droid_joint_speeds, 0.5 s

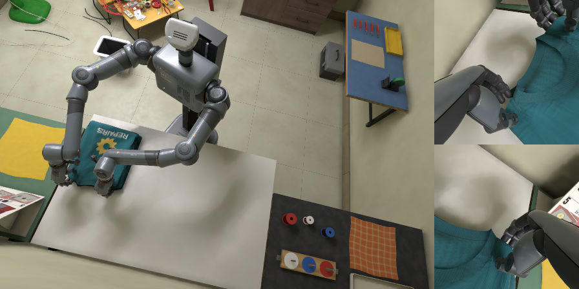R joints 78 44 -83 63 83 -58 30, 727 -195 75, -28 -4 -96, 95 14 -28, 30, tips 17 24 124, 26 70 125, 6 70 125, -15 69 121. L joints 82 27 -84 72 72 -69 66, 655 -21 75, -32 0 -95, -95 1 32, 30, tips 17 -24 124, 26 -70 124, 6 -70 125, -15 -69 121. Torso joints 623. Base. Camera 675 445 1324, -38 -11 -92, -54 83 13

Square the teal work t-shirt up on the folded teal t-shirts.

[-0.01, 0.10, -0.07, 0.16, -0.09, 0.18, 0.13, 0.70, 0.000, 0.000, 0.000, 0.000, 0.000, 0.000, 0.000, 0.000, 0.000, 0.000, 0.000, 0.000, -0.02, 0.06, -0.04, 0.12, -0.17, 0.07, 0.16, 0.70, 0.000, 0.000, 0.000, 0.000, 0.000, 0.000, 0.000, 0.000, 0.000, 0.000, 0.000, 0.000, 0.001, 0.000, 0.000, 0.000]
